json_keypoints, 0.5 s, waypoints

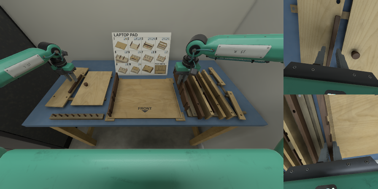R 533 -230 111, 0 -1 -100, 1 100 -1, 12. L 620 480 49, 0 0 -100, -7 -100 0, 29. Base. Head 0 52. Camera 131 2 504, 62 0 -79, 0 -100 0
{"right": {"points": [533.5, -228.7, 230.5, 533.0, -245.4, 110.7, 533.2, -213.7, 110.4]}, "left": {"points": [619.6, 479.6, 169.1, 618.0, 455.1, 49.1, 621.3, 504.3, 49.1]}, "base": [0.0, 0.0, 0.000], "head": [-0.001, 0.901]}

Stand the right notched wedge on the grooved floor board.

{"right": {"points": [531.5, -217.3, 177.0, 531.2, -227.5, 57.0, 531.3, -207.5, 57.0]}, "left": {"points": [619.5, 479.2, 169.4, 617.9, 454.6, 49.4, 621.2, 503.9, 49.4]}}
